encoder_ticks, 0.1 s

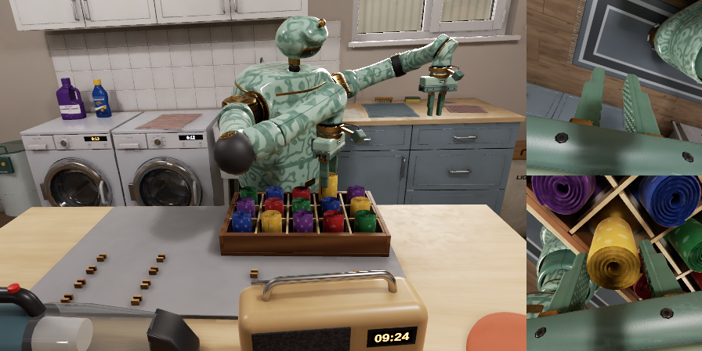R joints 95 49 -71 133 -131 132 22, 376 -209 124, 0 0 -100, 24 -97 0, 49. L joints 131 72 -100 112 153 -129 45, 432 339 213, 0 -1 -100, -69 -72 0, 20. Torso joints 278. Base. Camera 900 -967 504, -66 65 -37, 71 70 -4
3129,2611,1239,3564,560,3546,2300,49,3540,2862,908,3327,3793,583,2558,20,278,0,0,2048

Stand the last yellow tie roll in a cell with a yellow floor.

3090,2617,1220,3575,530,3513,2316,43,3540,2862,908,3327,3793,583,2558,20,278,0,0,2048
